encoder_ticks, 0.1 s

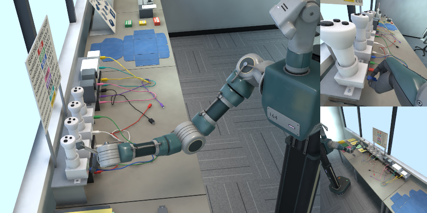R joints 42 12 1 61 -39 -101 123, 623 -429 141, 35 -31 -88, -66 -75 1, 1, tips 16 35 123, 16 58 125, 7 45 63, -10 43 56, -22 42 51. Torso joints 733. Base. Camera 995 636 1168, -45 -69 -57, -82 57 -5
2530,2184,2064,2739,1610,895,3446,1,16,35,123,16,58,125,7,45,63,-10,43,56,-22,42,51,733,0,0,2048

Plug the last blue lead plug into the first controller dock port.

2520,2184,2067,2759,1614,894,3439,0,20,48,119,19,44,120,7,44,63,-10,43,55,-21,41,52,733,0,0,2048
